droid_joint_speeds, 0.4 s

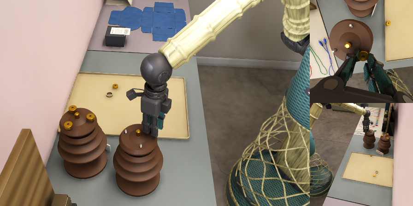R joints 140 -11 -1 81 11 -59 57, 856 -113 1064, 0 0 -100, -83 -56 0, 26. Torso joints 602. Base. Camera 1189 420 1765, -39 -62 -69, -87 49 5

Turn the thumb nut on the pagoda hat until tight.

[0.01, 0.14, 0.16, 0.03, -0.23, 0.03, -0.58, 0.64, 0.000, 0.000, 0.000, 0.000]
